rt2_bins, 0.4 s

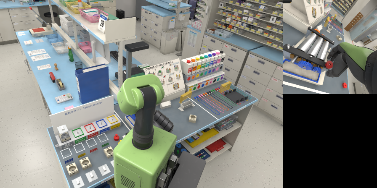R 397 -637 139, -2 1 -100, -55 -83 0, 39, tips 6 18 124, 24 72 125, 6 73 126, -10 40 66. Base. Camera -155 406 1209, 39 -71 -58, -86 -51 5

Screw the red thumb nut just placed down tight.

0 128 128 128 139 145 175 157 134 135 128 128 128 128 128 128 128 128 128 128 128 128 128
